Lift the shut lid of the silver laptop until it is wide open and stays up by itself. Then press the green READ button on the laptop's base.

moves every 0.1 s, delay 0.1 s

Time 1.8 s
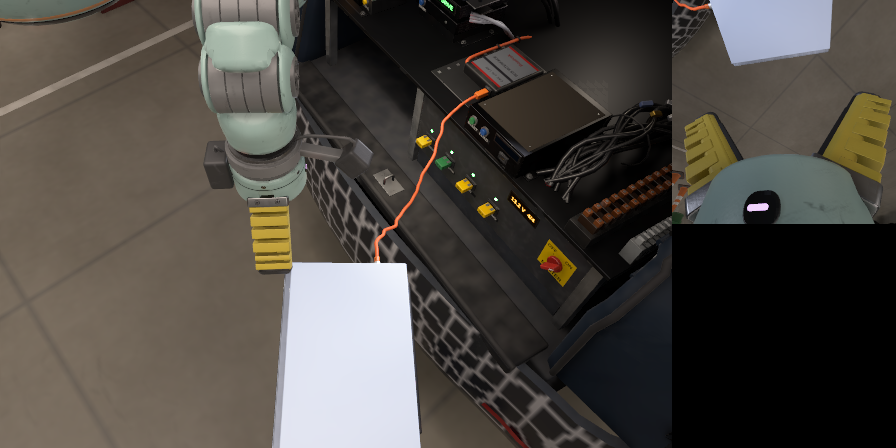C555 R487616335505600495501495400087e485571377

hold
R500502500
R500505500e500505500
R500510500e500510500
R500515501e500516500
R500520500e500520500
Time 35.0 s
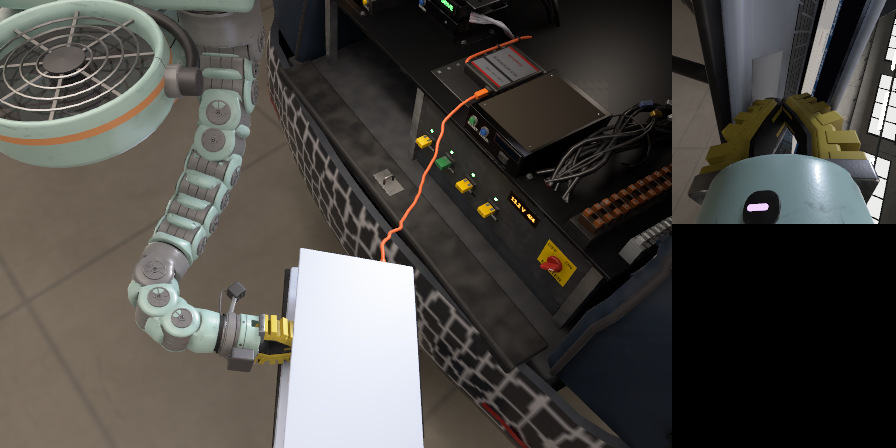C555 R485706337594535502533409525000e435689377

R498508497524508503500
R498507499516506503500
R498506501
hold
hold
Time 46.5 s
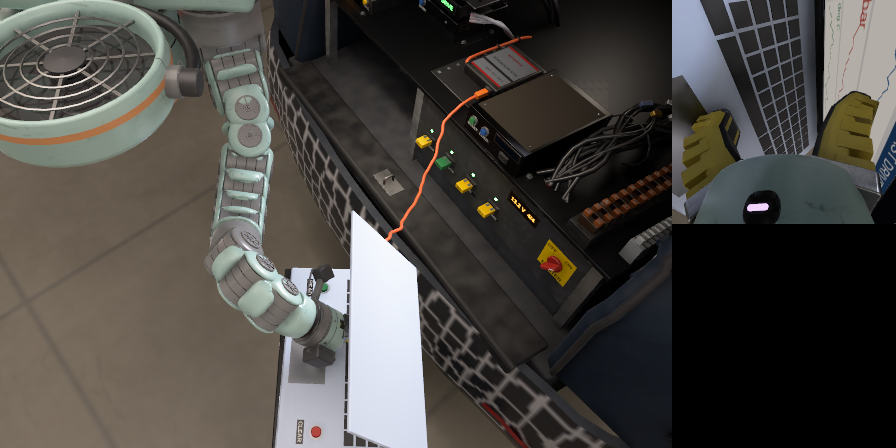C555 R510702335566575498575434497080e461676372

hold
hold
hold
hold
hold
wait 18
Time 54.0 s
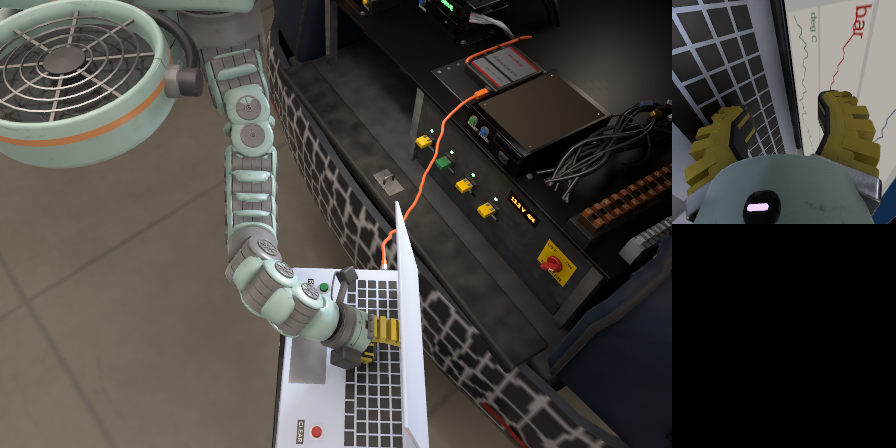C555 R523702335576564498564424497060e467679373

R500506501500500502506
R501506501
R502506501500500501523
R503506501500500503500
R504507501500500506530
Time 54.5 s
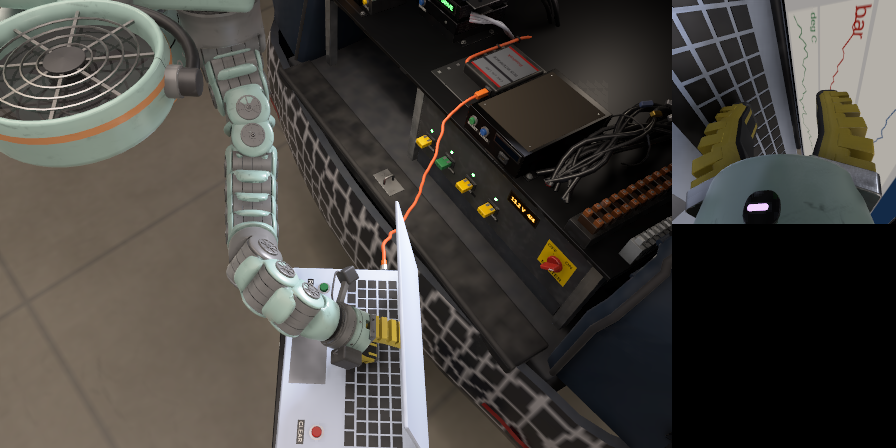C555 R523702335576565498565424497056e467679373

R506507501501500508500
R507507502501500509500
R509508502500500509500
R509509502501499509500
R508509503501499508500
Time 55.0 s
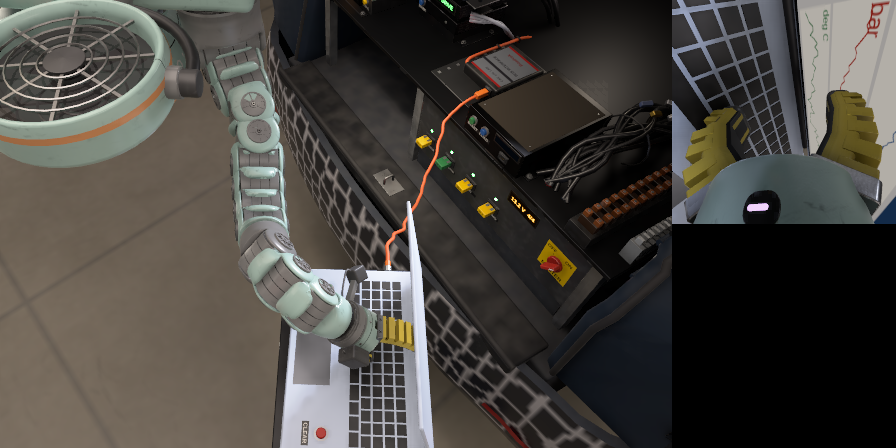C555 R524703335566575497575434497070e472675372

R506510503500499508500
R506510503501499508500
R505510504501499508500
R504509504500500506500
R504508503
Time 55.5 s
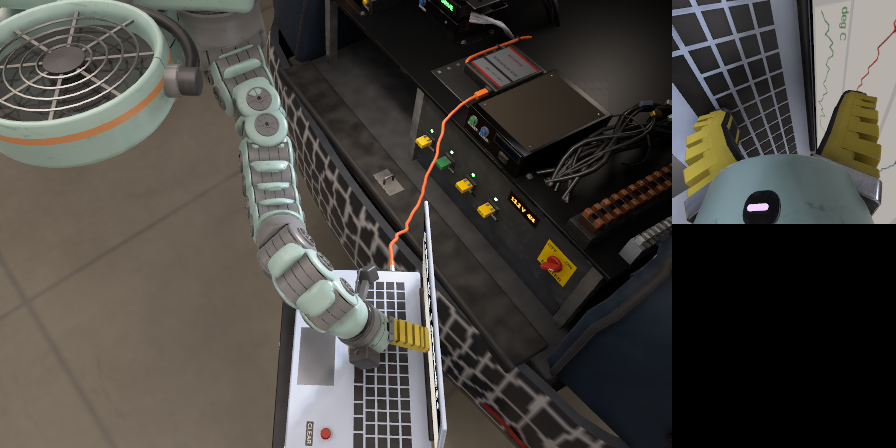C555 R525704335556583498583444497080e478670371

hold
R504507503
R500500501500500499490
R500496502500499492490
R501491503500499482490
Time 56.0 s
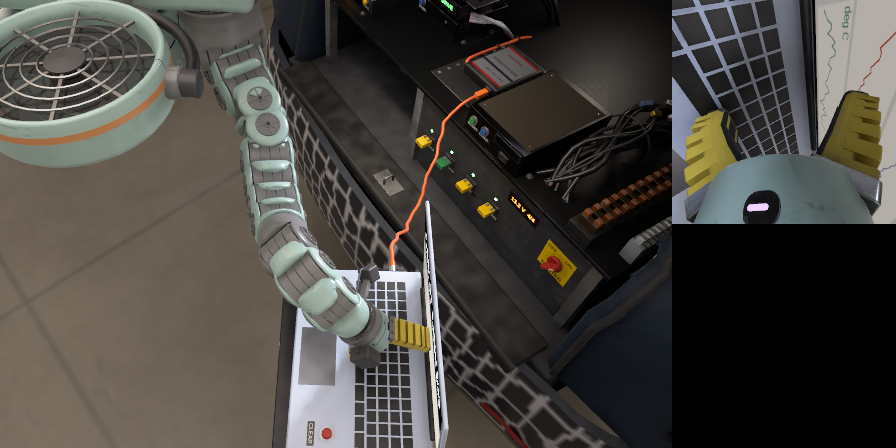C555 R525704335556583498583444496080e479670372

R500485503500500475490
R496481501499500473482
R500483500499500473500
R505489500499500474500
R513496500499500482500
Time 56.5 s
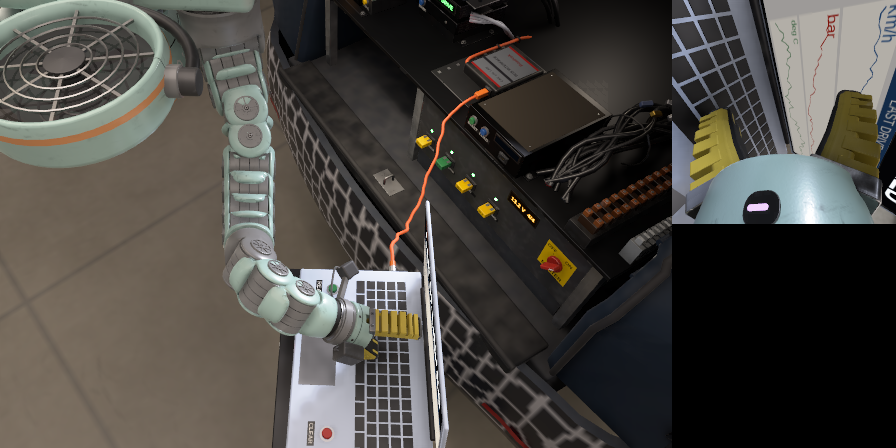C555 R525696336586551498551414497075e466680373

R519502499499500492500
R518504500
R508505500
R503506500
R502507501
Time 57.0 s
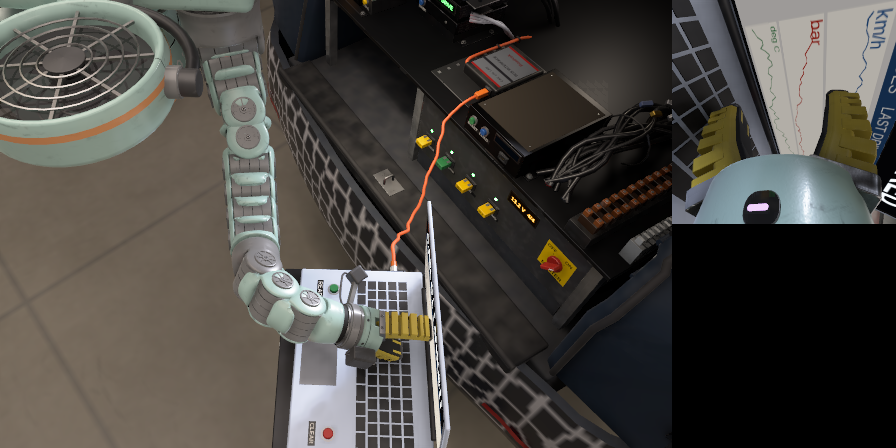C555 R531697335591541498541409498065e467683373

R501510501
R500512502
R499509502
R499509502
hold
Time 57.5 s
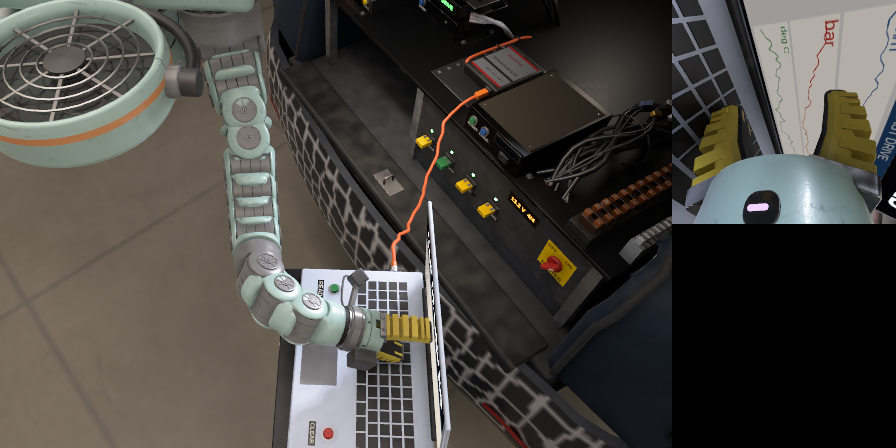C555 R532699336591540498540409499064e468685374

hold
R493511502
R487513502
R483515502
R481515502
R479514502
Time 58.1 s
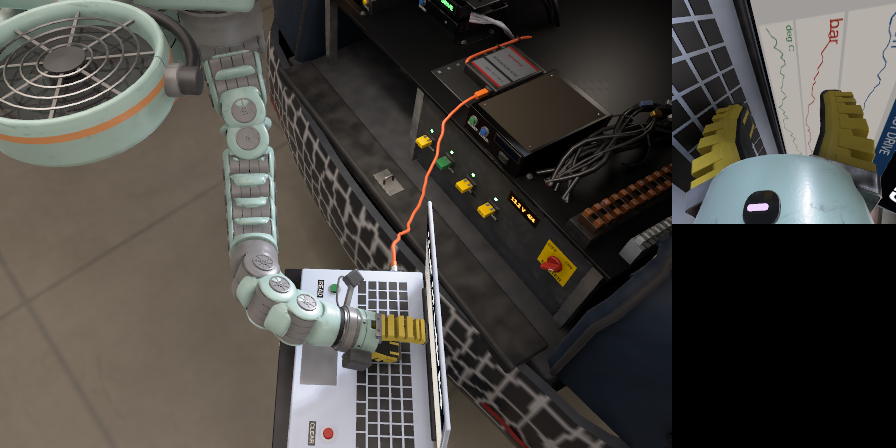C555 R530700336592540498540408499058e466686375

R479512502
R486510501
R494508500
hold
R496509500
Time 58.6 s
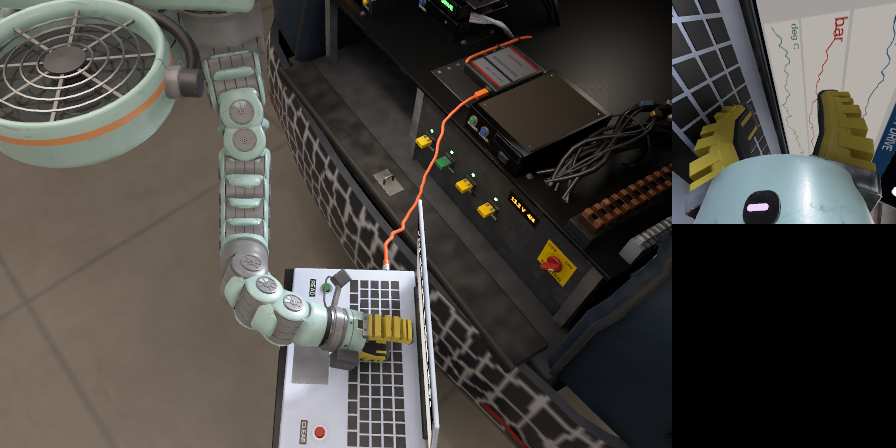C555 R526700336592539498539408499057e463687375

hold
hold
R499503500
R503496500
R505494500
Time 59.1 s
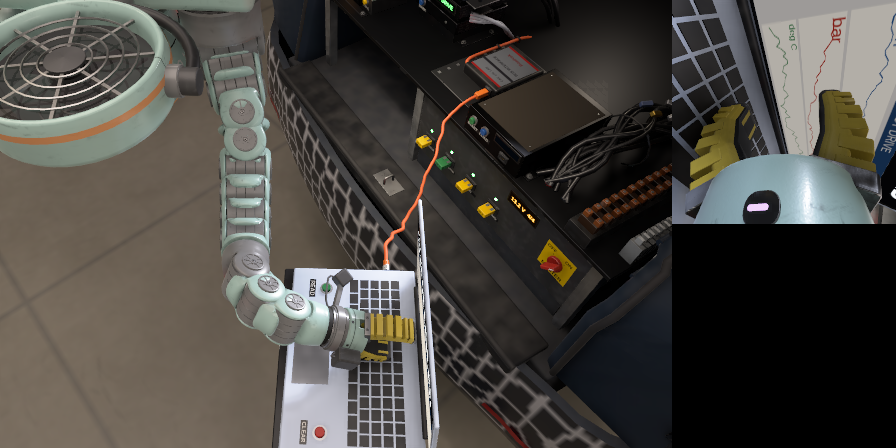C555 R526700336592540498540408499059e463687375

R506495500
R507498500
R505501500
R504504500
R503507500
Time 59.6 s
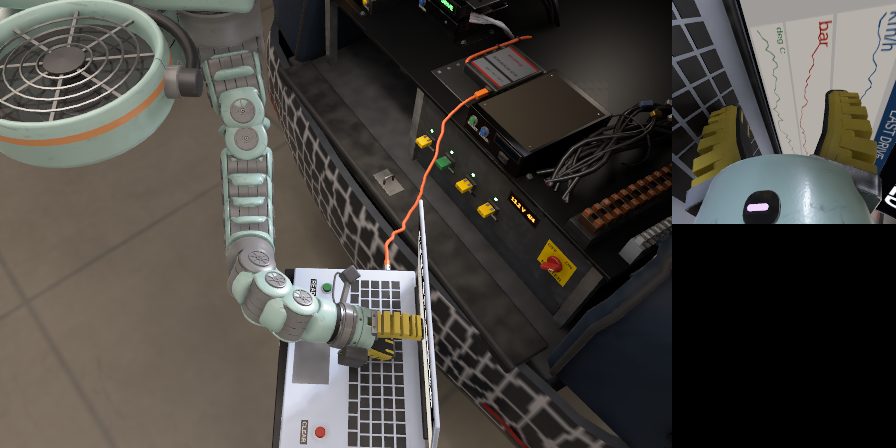C555 R529698336591541498541409498065e465685374

R502510501
R501511501
R500512501
hold
hold
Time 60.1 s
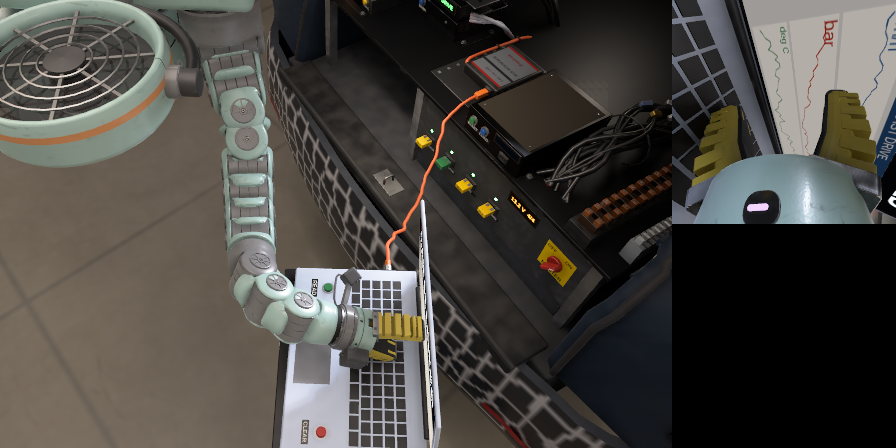C555 R529699336592540498540408499064e465686375

R500512501501500502514
R500513501
R501514501501500504525
R502515501501500507500
R503516501501500511500
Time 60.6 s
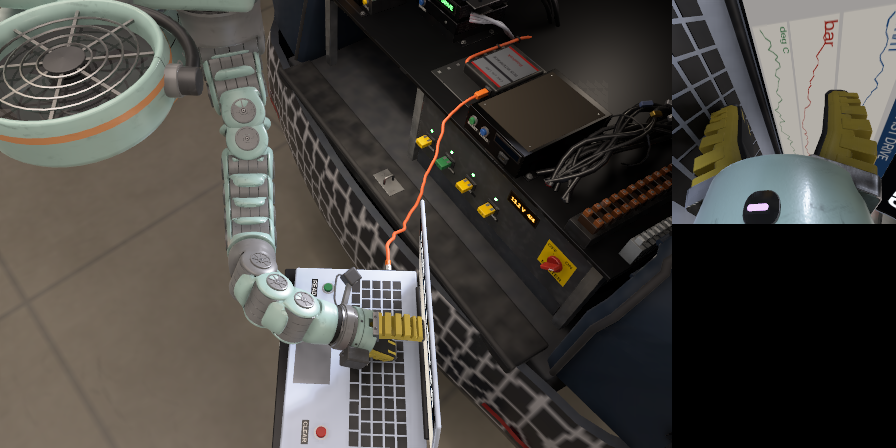C555 R529699336591540498540409499065e466686375

R504517501501500513500
R504517501501500513500
R503517501501500513500
R502517501501500514500
R501517501501500514500
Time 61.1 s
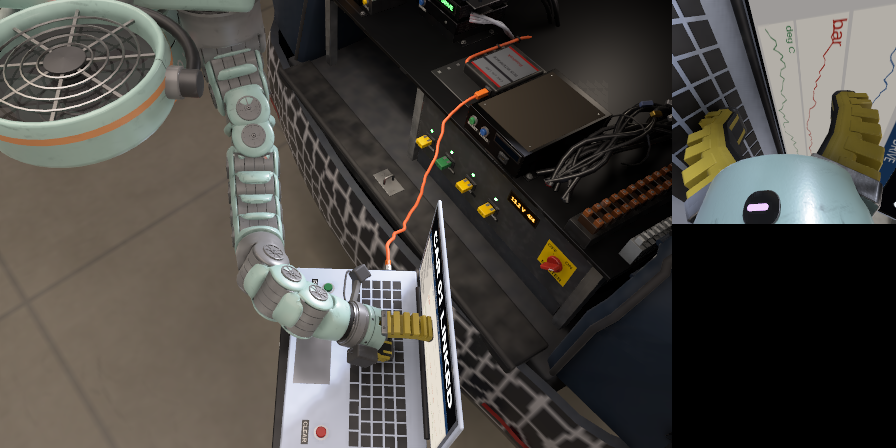C555 R531699336584553498553415498073e469681374

R500517501501500515500
R499517502501500515500
R501518502501500515500
R501518502501500515500
R500518502501500515500
